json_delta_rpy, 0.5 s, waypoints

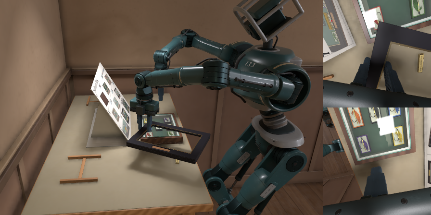R 454 -186 122, 0 1 -100, 100 -1 0, 0. L 554 94 104, 0 -1 -100, -86 51 0, 29. Base. Camera 619 1137 648, -12 -91 -40, -99 12 2

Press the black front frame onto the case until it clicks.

{"right": {"position": {"x": 0.0, "y": -0.1, "z": 0.0}}, "left": {"position": {"x": 7.5, "y": -0.9, "z": 1.1}, "rotation": {"roll": -0.3, "pitch": -0.2, "yaw": 21.0}, "grip": 0.01}, "base": {"forward": 0.0, "left": -0.2, "turn_left": 0.0}}
